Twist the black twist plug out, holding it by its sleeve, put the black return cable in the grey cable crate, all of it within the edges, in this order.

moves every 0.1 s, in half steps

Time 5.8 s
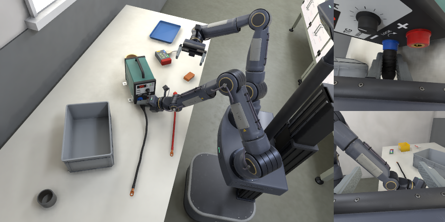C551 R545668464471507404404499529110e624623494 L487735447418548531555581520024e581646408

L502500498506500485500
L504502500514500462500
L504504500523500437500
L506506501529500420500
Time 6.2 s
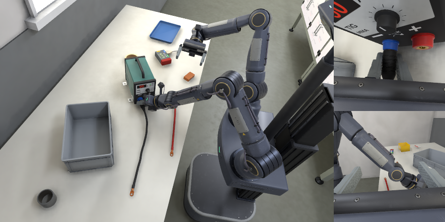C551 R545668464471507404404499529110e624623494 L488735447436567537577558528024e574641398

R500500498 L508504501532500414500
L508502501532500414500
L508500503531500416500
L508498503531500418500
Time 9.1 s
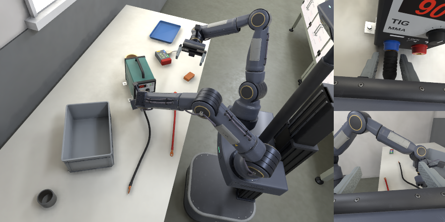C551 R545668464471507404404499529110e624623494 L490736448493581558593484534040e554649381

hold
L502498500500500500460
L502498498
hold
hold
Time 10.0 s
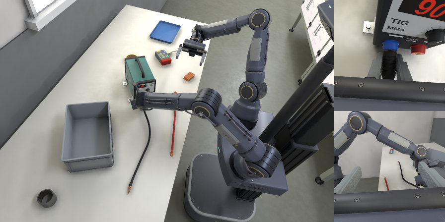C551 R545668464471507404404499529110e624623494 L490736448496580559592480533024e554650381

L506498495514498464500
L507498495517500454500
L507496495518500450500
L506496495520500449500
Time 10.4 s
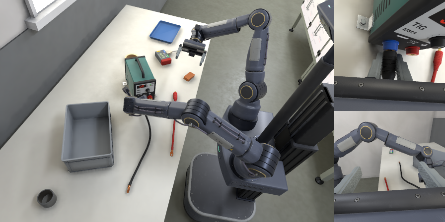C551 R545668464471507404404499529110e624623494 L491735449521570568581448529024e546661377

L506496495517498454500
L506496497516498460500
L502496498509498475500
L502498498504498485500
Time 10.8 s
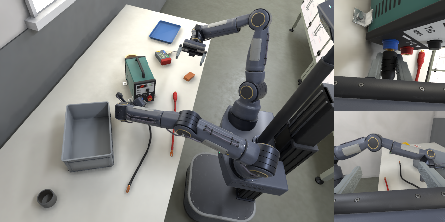C551 R545668464471507404404499529110e624623494 L492735448535558574567430523024e540676375

hold
hold
L503500492
L506500485
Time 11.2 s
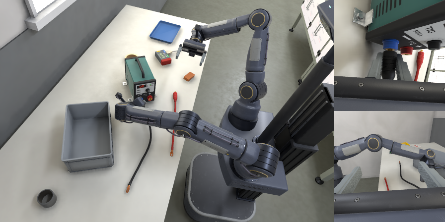C551 R545668465471507404404499529110e624623494 L492735448535558574567429524024e540677375

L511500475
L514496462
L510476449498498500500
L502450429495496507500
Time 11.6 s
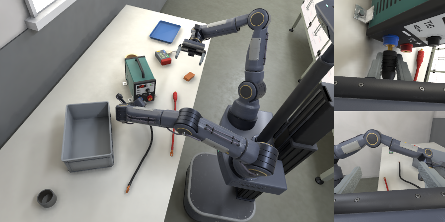C551 R544668465471507404404499529110e624623494 L493733444533559574567430526024e541671373

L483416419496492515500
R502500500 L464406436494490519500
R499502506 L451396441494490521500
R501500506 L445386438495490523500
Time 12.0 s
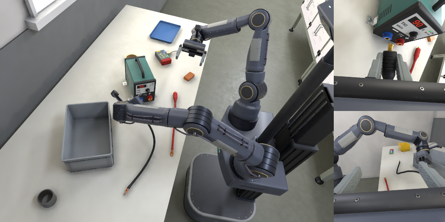C551 R545668464471507404404499529110e624623494 L486716431521564574573439532023e545655364

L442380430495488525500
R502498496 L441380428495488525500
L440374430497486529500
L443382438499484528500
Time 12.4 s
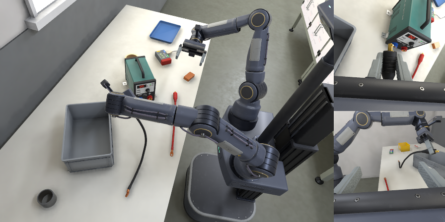C551 R545668464471507404404499529110e624623494 L474692417502568573579454540023e549647358

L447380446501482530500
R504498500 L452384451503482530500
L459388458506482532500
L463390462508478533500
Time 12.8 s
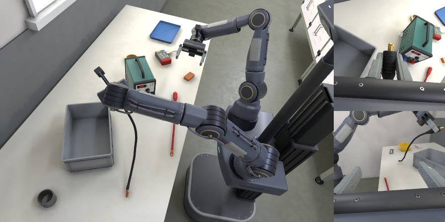C551 R545668464471507404404499529110e624623494 L462665406475564573582473551023e553642354

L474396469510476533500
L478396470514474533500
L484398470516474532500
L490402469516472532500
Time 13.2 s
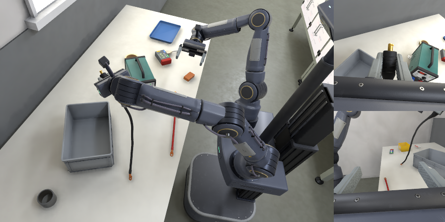C551 R545668464471507404404499529110e624623494 L458647401452550572577485562023e563631349

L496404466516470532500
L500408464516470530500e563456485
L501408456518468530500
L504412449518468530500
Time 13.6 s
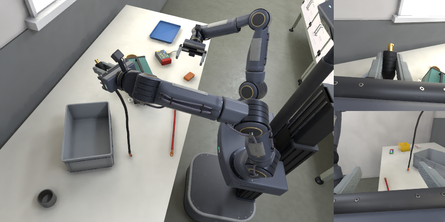C551 R545668464471507404404499529110e624623494 L457626393426525562563493578023e576622345

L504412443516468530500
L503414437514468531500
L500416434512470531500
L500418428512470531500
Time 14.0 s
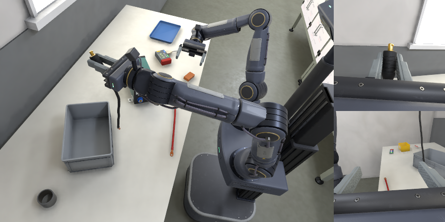C551 R545668464471507404404499529110e624623494 L457609380411502545545497589023e585617339

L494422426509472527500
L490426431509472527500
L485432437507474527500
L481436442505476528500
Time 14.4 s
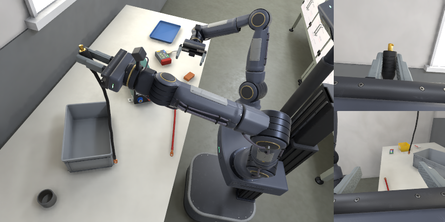C551 R545668464471507404404499529110e624623494 L454596368406485529530499595023e585618333

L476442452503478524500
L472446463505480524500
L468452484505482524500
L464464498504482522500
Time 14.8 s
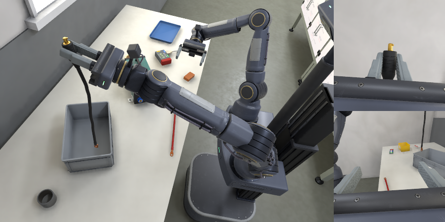C551 R545668464471507404404499529110e624623494 L447585360407467513514500599023e575626327

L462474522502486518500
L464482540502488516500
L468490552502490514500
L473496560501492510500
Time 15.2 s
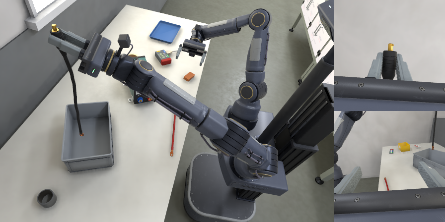C551 R545668464471507404404499529110e624623494 L439582369410458505505500600023e562633336

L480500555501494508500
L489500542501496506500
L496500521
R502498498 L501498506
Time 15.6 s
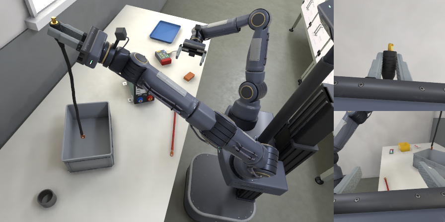C551 R545668464471507404404499529110e624623494 L436583376411455503503500600023e556638345

hold
hold
hold
hold
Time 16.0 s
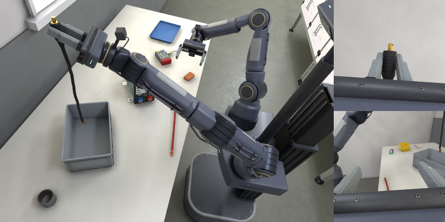C551 R545668464471507404404499529110e624623494 L436583376411455503503500600023e556638345

hold
hold
hold
hold
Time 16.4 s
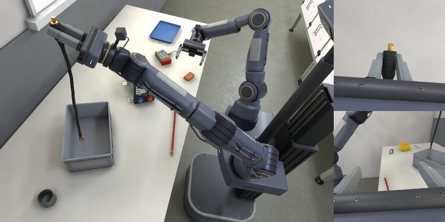C551 R545668464471507404404499529110e624623494 L436583376411455503503500600023e556638345

hold
hold
hold
hold
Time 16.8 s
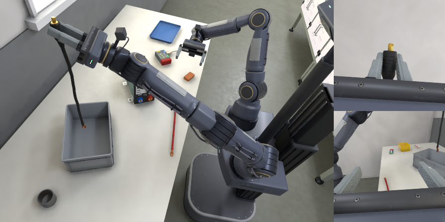C551 R545668464471507404404499529110e624623494 L436583376411455503503500600023e556638345

hold
hold
hold
hold
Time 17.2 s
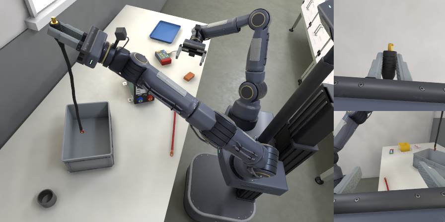C551 R545668464471507404404499529110e624623494 L436583376411455503503500600023e556638345

hold
hold
hold
hold
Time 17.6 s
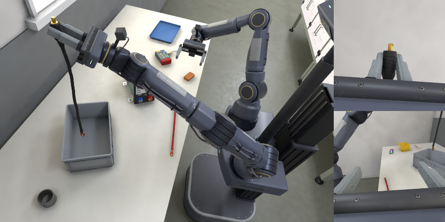C551 R545668464471507404404499529110e624623494 L436583376411455503503500600023e556638345

hold
hold
hold
hold
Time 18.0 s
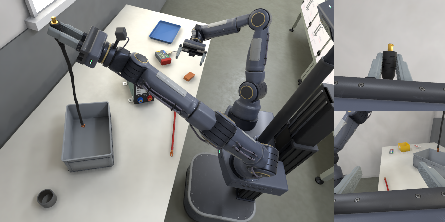C551 R545668464471507404404499529110e624623494 L436583376411455503503500600023e556638345

hold
hold
hold
hold
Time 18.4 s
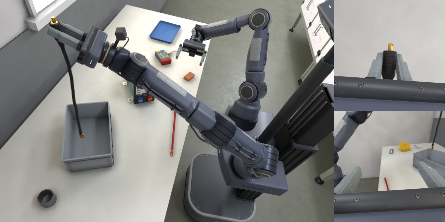C551 R545668464471507404404499529110e624623494 L436583376411455503503500600023e556638345

hold
hold
hold
hold
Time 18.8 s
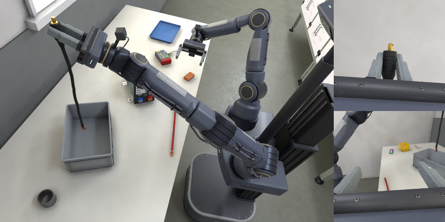C551 R545668464471507404404499529110e624623494 L436583376411455503503500600023e556638345

hold
hold
hold
hold
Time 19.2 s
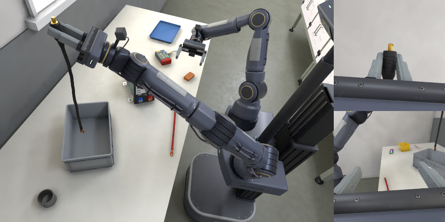C551 R545668464471507404404499529110e624623494 L436583376411455503503500600023e556638345

hold
hold
hold
hold
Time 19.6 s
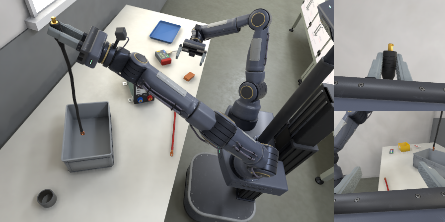C551 R545668464471507404404499529110e624623494 L436583376411455503503500600023e556638345

hold
hold
hold
hold
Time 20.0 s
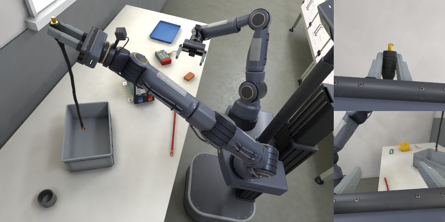C551 R545668464471507404404499529110e624623494 L436583376411455503503500600023e556638345

hold
hold
hold
hold
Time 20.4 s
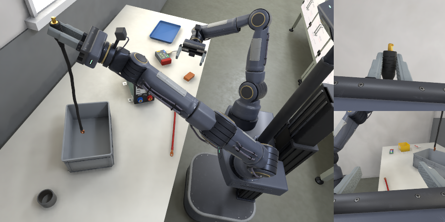C551 R545668464471507404404499529110e624623494 L436583376411455503503500600023e556638345

hold
L501510492502494496500
L498524486503490492500
L498538482505484487500e507492505
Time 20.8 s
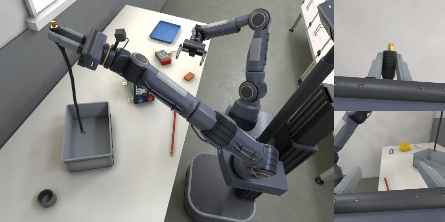C551 R545668464471507404404499529110e624623494 L436585375409458500500499600023e556638345

L495548476504480483500
L495560472506476479500
L494570468505472477500
L494574468505472475500
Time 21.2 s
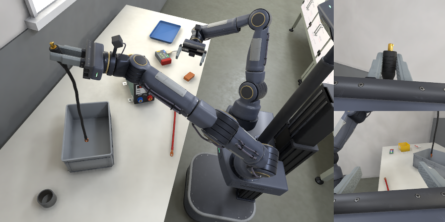C551 R545668464471507404404499529110e624623494 L434599369406473480480497598023e557637346

L496574468507470475500
L496572466507470475500
L496572468507470475500
L496578468511472477500
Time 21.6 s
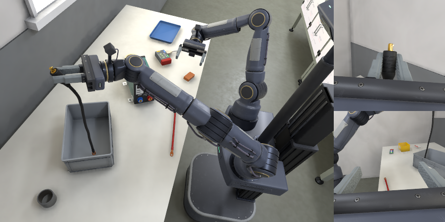C551 R545668464471507404404499529110e624623494 L433615363409491460460498592023e554640350

L501578472516474480500
L501580476524478483500
L502578484531482488500
L503578488535486492500
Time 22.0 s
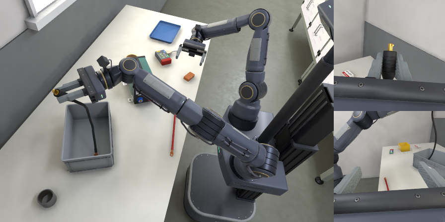C551 R545668464471507404404499529110e624623494 L432630359415507448448489585023e550645354

L503574490536488494500
L505570491538488496500
L504572496538488496500
L503570494538488496500
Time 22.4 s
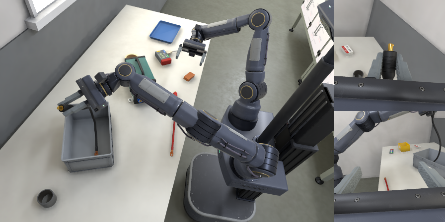C551 R545668464471507404404499529110e624623494 L432647358421526445439468573023e547649355

L503572494538490496500
L500578498538490498500
L496582502538492498500
L489592509538494498500
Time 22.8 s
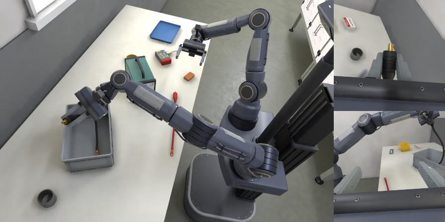C551 R545668464471507404404499529110e624623494 L432661358424540448435453559023e545653353

L483596514538498498500
L480600520538498500500
L478598521536498500500
L480600522534500500500
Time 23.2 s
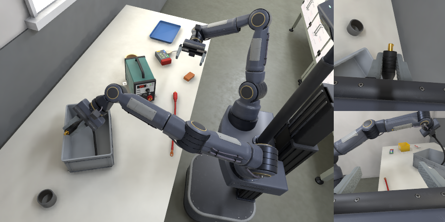C551 R545668464471507404404499529110e624623494 L427684362426554460433439542023e541661351

L482598518532502498500
L486602516530504497500
L489604511525504493500
L495604507519506490500
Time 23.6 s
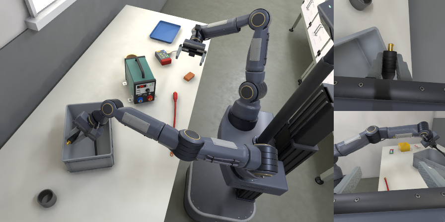C551 R545668464471507404404499529110e624623494 L424706366427563473431434531023e538670348

L498600504513510488500
L502602502511512487500
L504598500509510487500
L504584500507508489500
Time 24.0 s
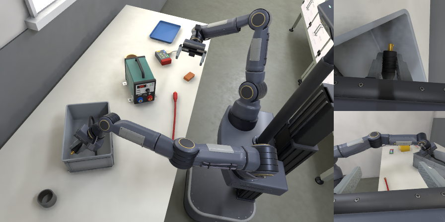C551 R545668464471507404404499529110e624623494 L423727366432571483428438531023e536679345

L504570500505508489500
L504552500503506492500
L504538498504504496500
L504520500502502498500
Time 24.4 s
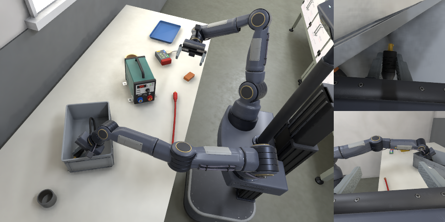C551 R545668464471507404404499529110e624623494 L424737366435575488426441531023e535686345

hold
hold
hold
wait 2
L502498498500502500513
